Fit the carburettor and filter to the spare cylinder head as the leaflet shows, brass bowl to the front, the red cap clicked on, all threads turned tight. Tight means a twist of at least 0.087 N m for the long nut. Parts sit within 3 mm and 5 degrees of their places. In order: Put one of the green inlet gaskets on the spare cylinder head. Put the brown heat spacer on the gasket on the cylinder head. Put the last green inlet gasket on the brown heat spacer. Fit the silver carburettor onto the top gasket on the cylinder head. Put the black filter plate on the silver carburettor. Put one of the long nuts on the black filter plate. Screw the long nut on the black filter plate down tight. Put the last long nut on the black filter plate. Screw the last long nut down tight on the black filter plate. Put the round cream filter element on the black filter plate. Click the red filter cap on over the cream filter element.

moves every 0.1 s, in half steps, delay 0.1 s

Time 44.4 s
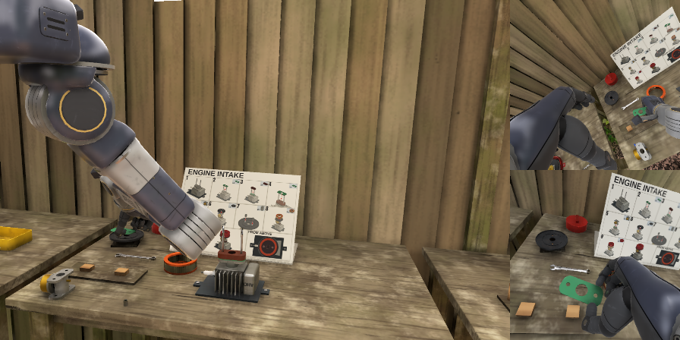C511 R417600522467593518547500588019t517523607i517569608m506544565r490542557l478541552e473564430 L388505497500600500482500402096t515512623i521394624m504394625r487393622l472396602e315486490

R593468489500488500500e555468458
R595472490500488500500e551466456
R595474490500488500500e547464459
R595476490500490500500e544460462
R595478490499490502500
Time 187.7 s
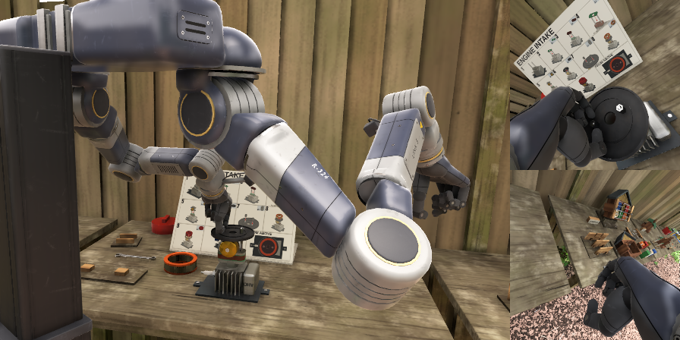C511 R585558434500600500586500551011t517529607i518566608m506544574r490540566l479539559e536547359 L481594511501600500487500401010t517471606i518435608m506457574r490460566l479461559e413552528

hold
hold
hold
L499500497
L501500498
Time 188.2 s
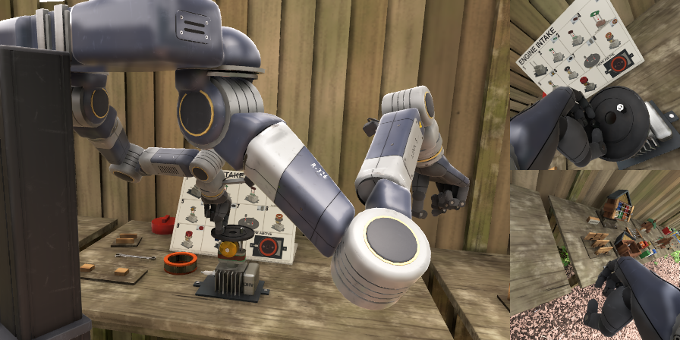C511 R585558434500600500586500551011t517529607i518566608m506544574r490540566l479539559e536547359 L481595511500600500487500401010t517471606i518435608m506457574r490460566l479461559e414552528

hold
hold
hold
Lt500495500i501505500
L496498500
Li500505500
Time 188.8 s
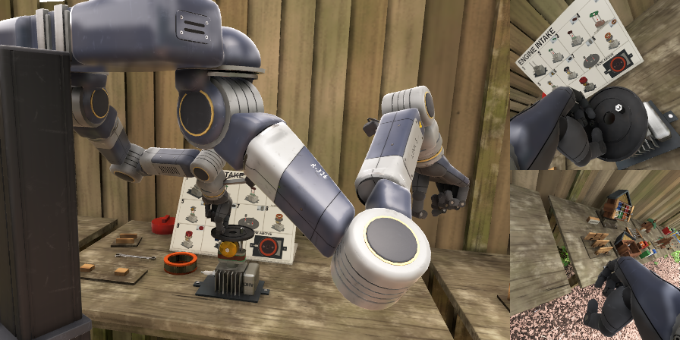C511 R585558434500600500586500551011t517529607i518566608m506544574r490540566l479539559e536547359 L481595511500600500487500401006t517468606i518437608m506457574r490460566l479461559e414552528

Li500505500
Li500505500
Lt500499500i501505500
Lt500497500i500500499
Lt501498498i501504497
Lt501493496i502508495m500500497r500500497l500500498
Lt501490494i502512493
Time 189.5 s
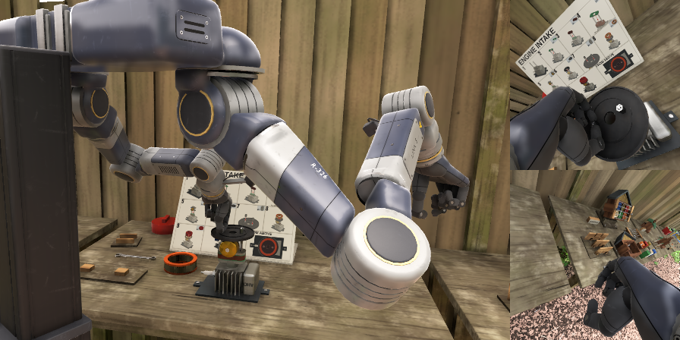C511 R585558434500600500586500551011t517529607i518566608m506544574r490540566l479539559e536548359 L481595511500600500487500401000t518465606i519443608m506457574r490460566l479461559e414552528

Lm500500497r500500497l501500497e497512492
Lt501489494i501512493m500500497r500500497e489536474
Lm500500497r500500497l501499498e484554456
Lm500500497r500500497l500500498e484556450
Lm500500497r500500497l500500498e488554447
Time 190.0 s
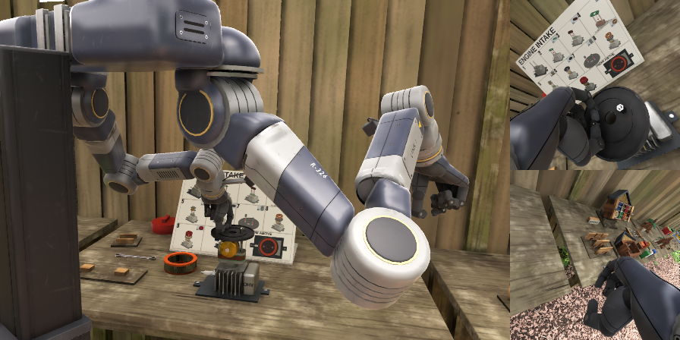C511 R585558434500600500586500551011t517529607i518566608m506544574r490540566l479539559e536547359 L481595511500600500487500401000t517464606i524445608m506457568r491460561l479460555e411562520

Le489550443
Lt503489494i497511493m500500497r500499498l500499498e492546440
Le495542439
L498500499500504500500e492538440
L496500498500538500500i502512493m500499498r499499499l500499498e461520464
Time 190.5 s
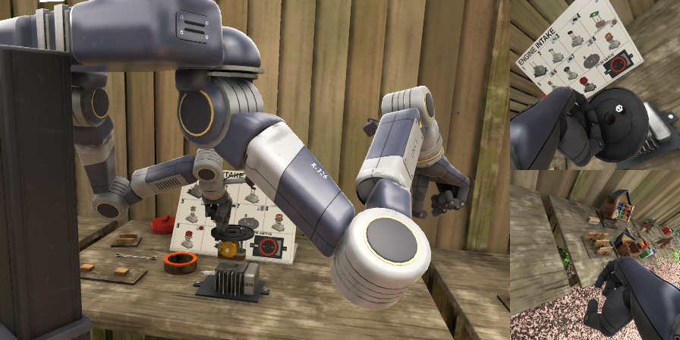C511 R585558434500600500586500551011t517529607i518566608m506544574r490540566l479539559e536547359 L481595511500600500487500401000t518465606i518444608m506457564r491460558l479460553e409572507

L498500499500576500500
L500500500500596500500e406474528
L500500500500602500500m500499500r500499499
L500500500500602500500
L501502498500602500500e432420569
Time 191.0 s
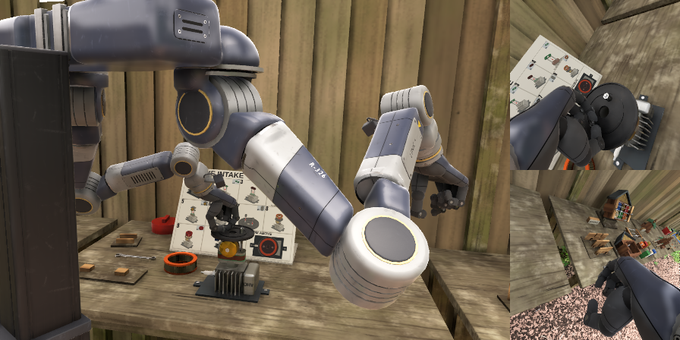C511 R585558434500600500586500551011t517529607i518566608m506544574r490540566l479539559e536547359 L482595511500600500421500439000t518465606i519444608m506455563r490458557l478459551e390570508

L501502498498600499500r500498499l500499500
L499502497497598501500
L499502497500594500500
L501500498500590500500e526446546
L501500498500590500500
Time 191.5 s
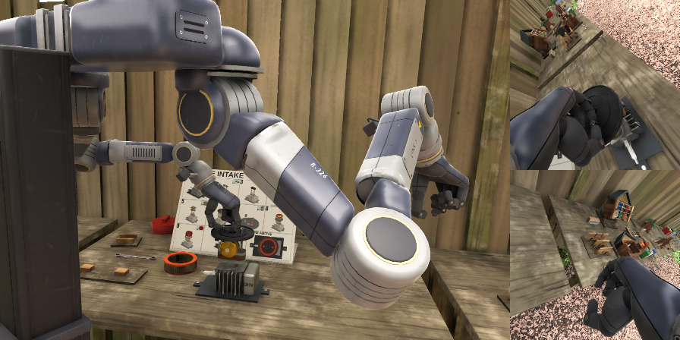C511 R585558434500600500586500551011t517529607i518566608m506544574r490540566l479539559e536547359 L482595511500600500404499527000t518465606i519444608m506455563r490457556l478458551e380546527

L502500496500594500500
L502500496500598500500
L500500496498602499500e591482525
L500500496500604500500
L500500496500604500500
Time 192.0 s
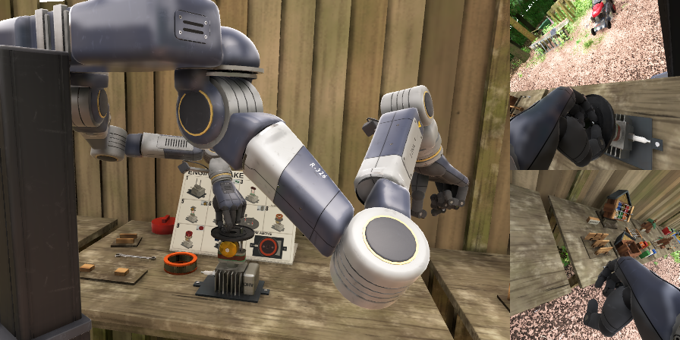C511 R585558434500600500586500551011t517529607i518566608m506544574r490540566l479539559e536547359 L482595511500600500463500593000t518465606i519444608m506455563r490457556l478458551e397540535

L498500495500602500500e605470507
L498500495502602501500
L498500495501604503500e603460493
L498500495501604503500
L495500496502604501500e581466482
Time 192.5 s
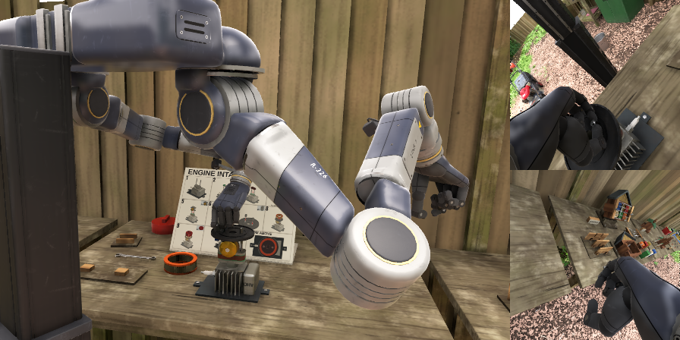C511 R585558434500600500586500551011t517529607i518566608m506544574r490540566l479539559e536548359 L482595510500600500565500576000t521465606i519445608m506455563r490457556l478458551e429530535

L492498499502604501500e574448483
L490498504502586501500e556454486
L490498509502546501500e527478492
L493498512502514501500
L493498512
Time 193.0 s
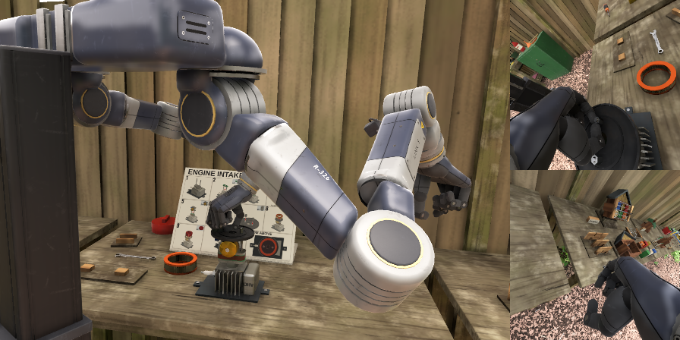C511 R585558433500600500586500551011t517529607i518566608m506544574r490540566l479539559e536547359 L482595508500600499597500526000t519463605i519446608m506455563r490457556l478458551e440522532

hold
hold
Lt500494497i501506496
Lt500499499i500501499
Lt500501500i500499500
Lt501503500i500497500
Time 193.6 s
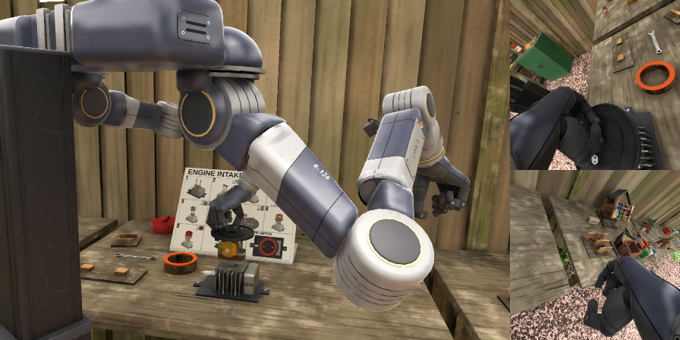C511 R585558434500600500586500551011t517529607i518566608m506544574r490540566l479539559e536547359 L482595508500600499597500526000t518463605i519446608m506455563r490457556l478458551e440522532

Lt501504500i500497499
L497500503t501506501i499492499m500501502r500501501l500501501
Lt500508500i499491499m500501505r500501502
Lt499506501i499494500m500502507r500502506l500501504
Lt499500500m500501507r500501504l501502506
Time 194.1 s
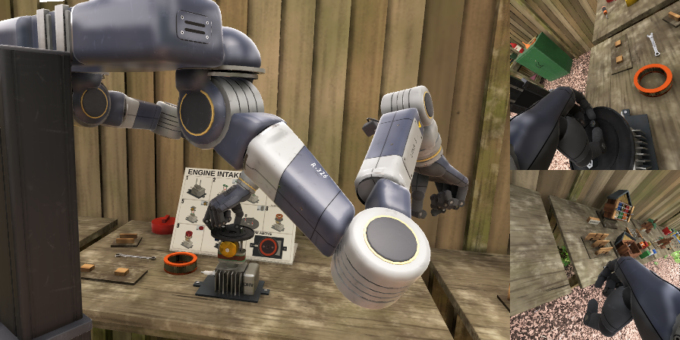C511 R585558434500600500586500551011t517529607i518566608m506544574r490540566l479539559e536548359 L481595510500600500596500526011t518472606i518435607m506456566r490458557l478459552e440522533

Li500501500m500500506r500502506
Li500501500r500501505l500500503
Lr500501503l500500502
L497498501500494500500m500500501r500500502
L498492499500478500500
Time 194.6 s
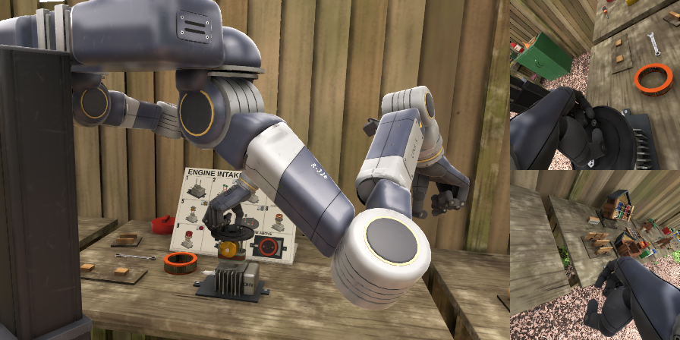C511 R585558434500600500586500551011t517529607i518566608m506544574r490540566l479539559e536548359 L482595510500600500596500527010t518471606i518435608m506457573r490460565l478460558e440522533

L498488499500454500500l501500501
L498490499500424500500e456512516
L499494502501404498500e441514521
L499496502501398498500l500501501
L497498501498398499500e414524518
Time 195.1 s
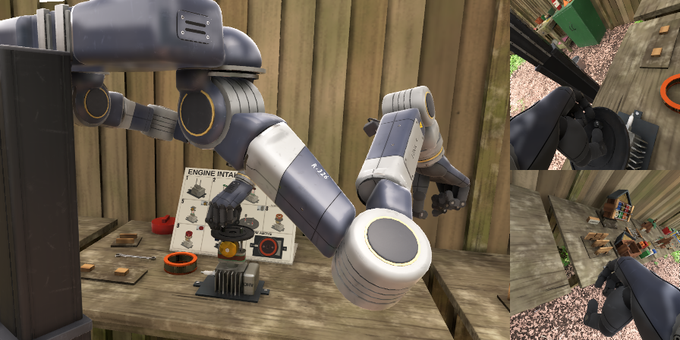C511 R585558434500600500586500551011t517529607i518566608m506544574r490540566l479539559e536547359 L482593510500600501561500579010t518471606i518435608m506457574r490460566l479460559e426526537

L497498501498398499500
L497498501500398500500e399518508
L499498502500398500500
L497500501500398500500e398510494
L497500501501398498500
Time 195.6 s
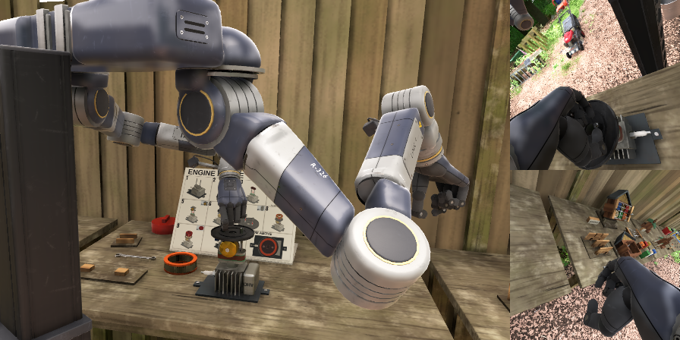C511 R585558434500600500586500551011t517529607i518566608m506544574r490540566l479539559e536548359 L483593510500600500467500594010t518471606i518435608m506457574r490460566l479461560e399530539

L497498503501402498500e422490489
L497498501500412500500
L497500501500422500500
L496500498498424499500e463526480
L496500498498424499500e465572464
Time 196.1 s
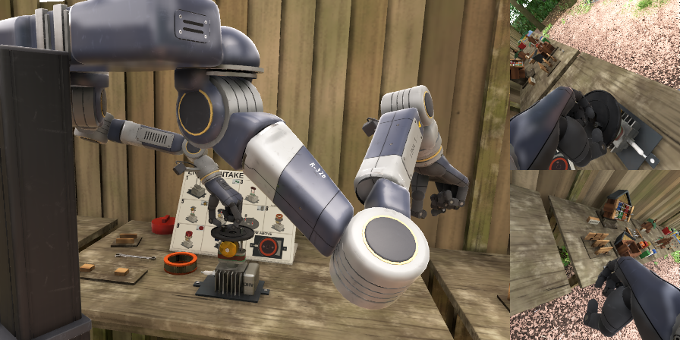C511 R585558434500600500586500551011t517529607i518566608m506544574r490540566l479539559e536547359 L482593511499600501410499543010t518471606i518435608m506457574r490460566l479461560e385527537

L496498500500422500500e480582459
L497498501502416501500
L497500503502406501500
L497500503502400501500
L497500501502396501500
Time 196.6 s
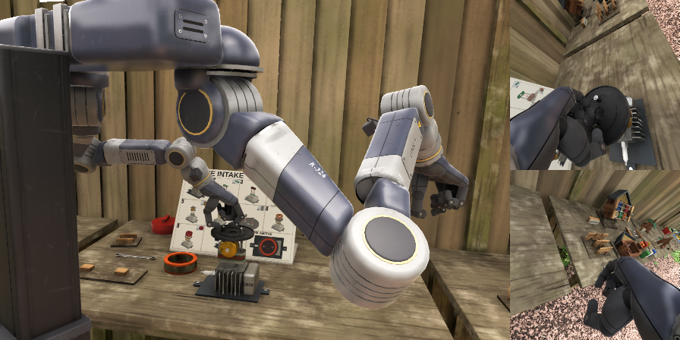C511 R585558434500600500586500551011t517529607i518566608m506544574r490540566l479539559e536547359 L482592511500600499410500457010t518471606i518435608m506457574r490460566l479461560e385555523

L497502501502396501500e597576456
L494508498502398501500
L493512497501418503500
L493514497500444504500e559520477
L494510498501470503500
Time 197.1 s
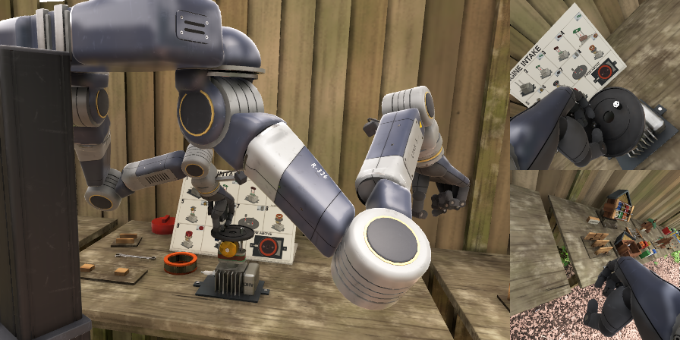C511 R585558434500600500586500551011t517529607i518566608m506544574r490540566l479539559e536547359 L482593511501600500470500405010t518471606i518435608m506457574r490460566l479461560e404569512

hold
hold
hold
Lt500498500i500502500
Lt500495500i501505500
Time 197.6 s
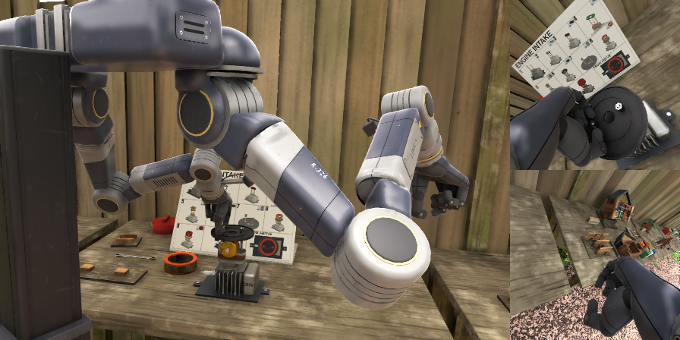C511 R585558434500600500586500551011t517529607i518566608m506544574r490540566l479539559e536547359 L481595511500600500483500401009t518471606i518435608m506457574r490460566l479461560e408570511

hold
Li501505500
Li500505500
Lt500499500i500505500
Lt500498500i499500500
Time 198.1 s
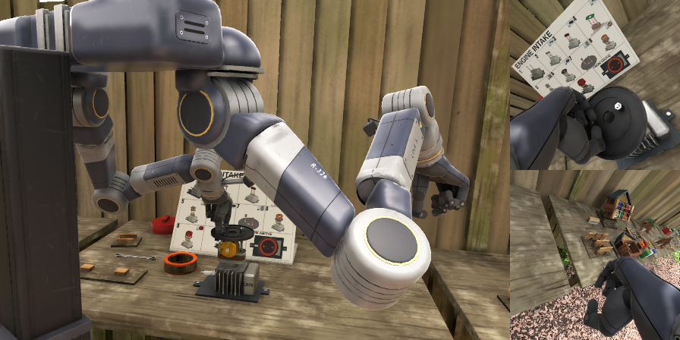C511 R585558434500600500586500551011t517529607i518566608m506544574r490540566l479539559e536548359 L481595511500600500483500401001t518466606i518442608m506457574r490460566l479461560e408570511

Lt501494497i502507496m500500499r500500499l500499499
Lt502484490i504516489m500500497r500500497l501500497
Lt504476483i506524481
L498498499500502500500t503479486i505522484m500500497r500500497l501500497
L497498501500534500500t502482489i505520487m500500497r500500497l501500497
L499498502500574500500t500486492i503516490m500500497e423470533
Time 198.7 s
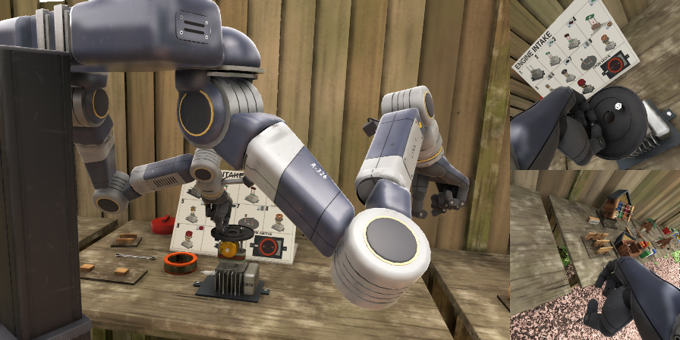C511 R585558434500600500586500551011t517529607i518566608m506544574r490540566l479539559e536548359 L481595511500600500472500404000t519464606i518443608m506457570r490460562l479461556e404569512

L502500501500594500500t500485491i504517489m500500497r500500497l500500498
L502500501498598499500t500482488i504519486m500500497r500500497l500500498e406434547
L503500499498600499500t501480486i505521484m500500497l500500498
L503500499500600500500t502477484i506523482m500500497r499499498l500499498
L502500494498594499500t502475482i506524480e466396555
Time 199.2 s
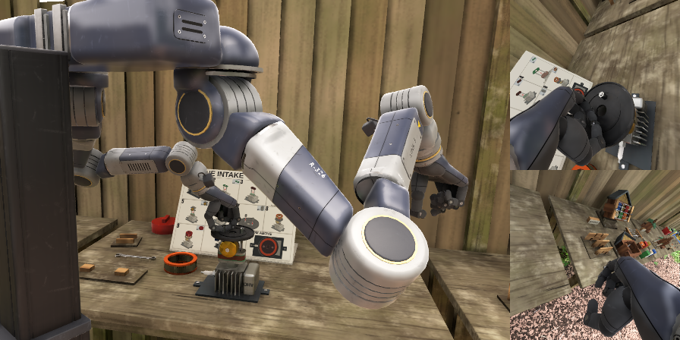C511 R585558434500600500586500551011t517529607i518566608m506544574r490540566l479539559e536547359 L482595512500600500406500465000t519464606i518444608m507457565r491460558l479461553e382550526

L502500494498586499500m500499498l500499499
L500500494500580500500r500499499l500499499
L502500494500574500500m500499499
L502500496500570500500e529470519
L502500496500566500500r500498499l500499499
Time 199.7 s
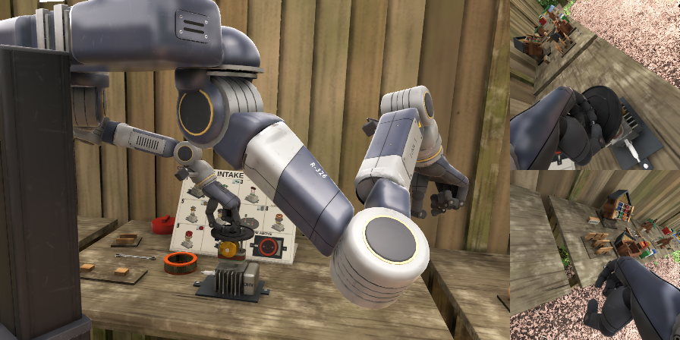C511 R585558434500600500586500551011t517529607i518566608m506544574r490540566l479539559e536547359 L482595511500600500408499539000t519464606i518443608m507455563r490459557l478459551e384528537

L502500494498558499500
L500498494498552499500
L500498494500552500500
L500500494500552500500e544504508
L500500494500550500500
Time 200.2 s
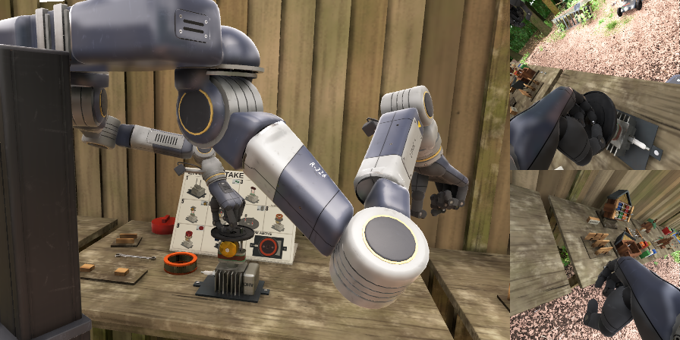C511 R585558434500600500586500551011t517529607i518566608m506544574r490540566l479539559e536547359 L482595511501600500439501579000t519464606i518444609m507455563r490457556l478458551e393531538

L500500494500550500500
L500500494500552500500
L500500494501552503500e556494506
L499500493501552503500
L499500493502552501500
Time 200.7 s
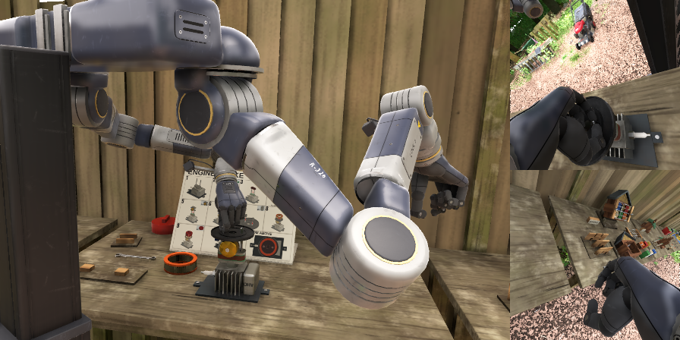C511 R585558434500600500586500551011t517529607i518566608m506544574r490540566l479539559e536548359 L482595511500600500483500599000t519464606i518444609m507455563r490457556l478458551e407530539

L499500493500550500500e555490499
L498498495500550500500
L498500495502552501500t500476482i506524479
L498500495501538503500
L498498495501516503500
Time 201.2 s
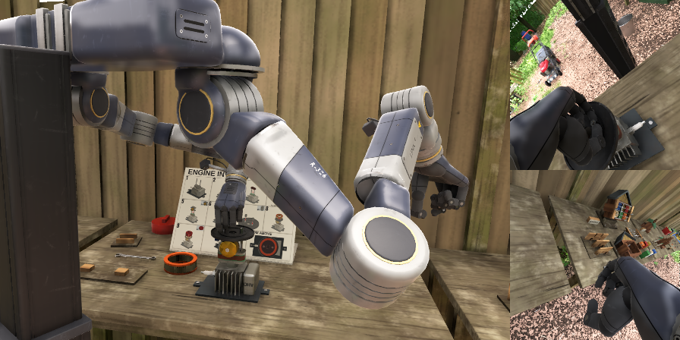C511 R585558434500600500586500551011t517529607i518566608m506544574r490540566l479539559e536547359 L482595510500600499527501596000t520464606i519444609m507455563r490457556l478458551e419528538

hold
hold
L498500495500520500500
L498500495500540500500e539488495
L498500495502546501500
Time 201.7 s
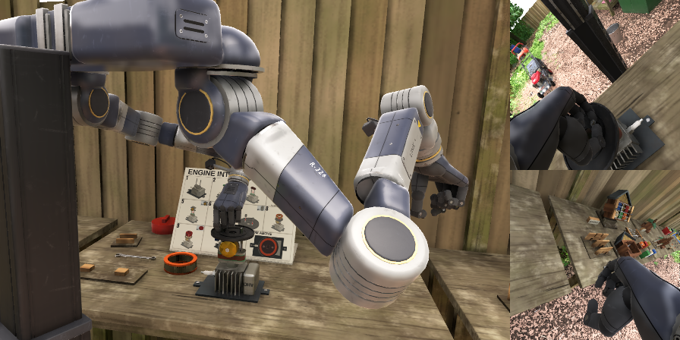C511 R585558434500600500586500551011t517529607i518566608m506544574r490540566l479539559e536548359 L482595510500600499542501591000t520464606i519444609m507455563r490457556l478458551e423527538

L498498495502546501500
L496498494502546501500
L495500496502544501500i506525478
L494500498502528501500
hold
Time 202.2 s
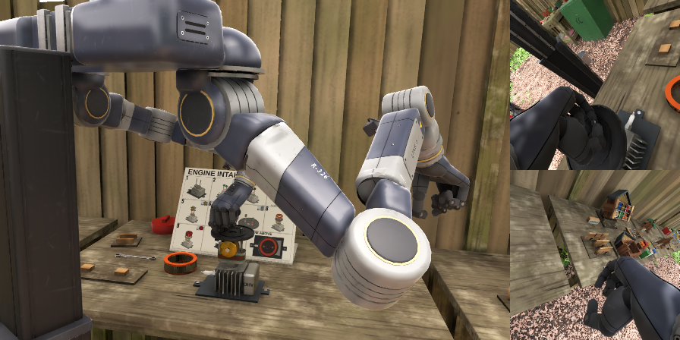C511 R585558434500600500586500551011t517529607i518566608m506544574r490540566l479539559e536548359 L482595510500600499572500569000t521464606i518444608m507455563r490457556l478458551e432526536

L494498500
Le504492500
hold
hold
L494498500502520501500
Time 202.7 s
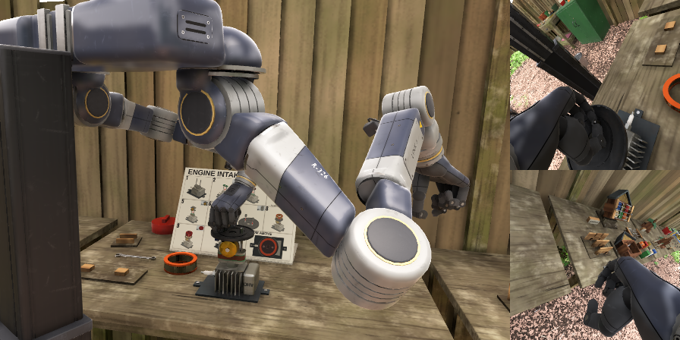C511 R585558434500600500586500551011t517529607i518566608m506544574r490540566l479539559e536547359 L482595510500600500572500569000t520464606i518444608m507455563r490457556l478458551e432525536

L494498500500540500500
L493498501500548500500
L490498502502548501500e528486490
L491500505504546502500e528482490
L491500507502544501500e523484492
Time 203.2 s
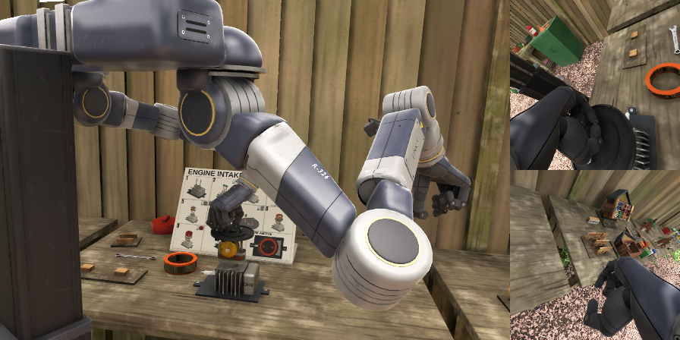C511 R585558433500600500586500551011t517529607i518566608m506544574r490540566l479539559e536547359 L482595508500600499592501539000t515460604i519446608m507455563r490457556l478458551e438523533

L496496514503528499500t507479485i506523482e510492496
Le505494498
Lt507479484
Lt507478482i506524480
hold
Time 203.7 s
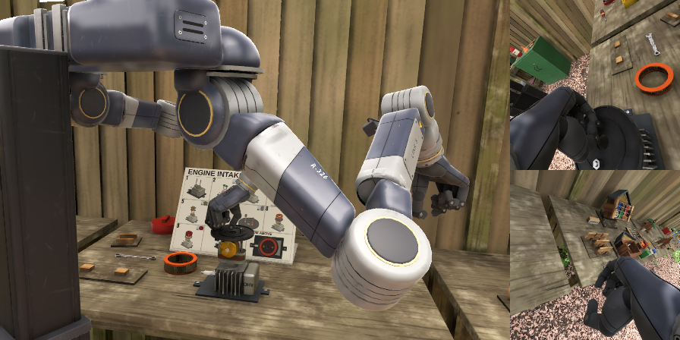C511 R585558434500600500586500551011t517529607i518566608m506544574r490540566l479539559e536547359 L481595508499600500597501523000t514456605i519449607m507455563r490457556l478458551e441521532

Lt506485490i504517487m500500502r500501502l500501501
Lt504501497i501501496m500501504r500501504l501502505
Lt503513502i498488500m500501509r500503507l500501506
Lt503515501i498487500m500501506r500502508l501502507
Lt503515503r500501505
Lt503508501m500500502
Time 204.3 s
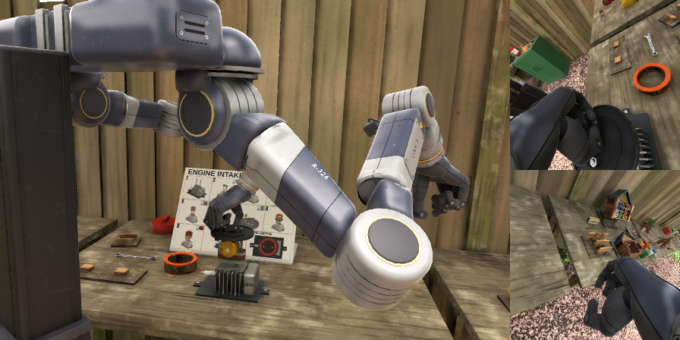C511 R585558434500600500586500551011t517529607i518566608m506544574r490540566l479539559e536547359 L482595510499600500597501523008t517469606i518437607m507457571r490460565l479461559e441521532

L496498498t501502500m500500504r500500501l500500501
L497496497500498500500
L497492497500482500500
L499490497501464498500t500499500
L498490499501442498500
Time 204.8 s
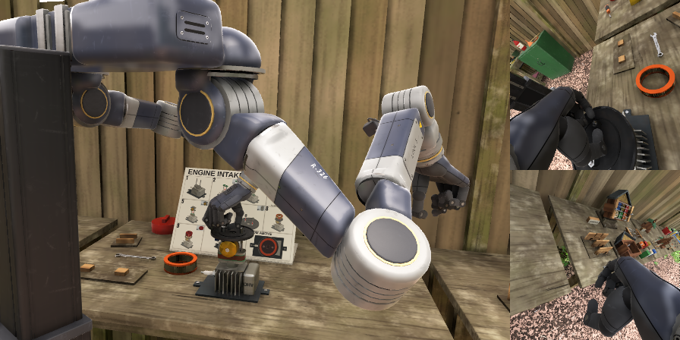C511 R585558434500600500586500551011t517529607i518566608m506544574r490540566l479539559e536548359 L482593509500600500593500536010t518471606i518435607m507457574r490460566l479461560e439522533

L497492501498424499500e456514516
L497496501498416499500e449514518
L499498502500416500500
L498498499500416500500e433520515
L498498499500416500500
